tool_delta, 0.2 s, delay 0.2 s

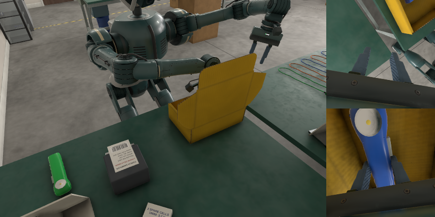R 167 589 676, 8 98 -16, -45 18 87, 39. L 369 439 833, -23 96 -13, -92 -17 34, 40. Base. Camera 1441, -3 64 77, 100 5 0

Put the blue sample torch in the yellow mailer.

R500500526500500500515 L500500500
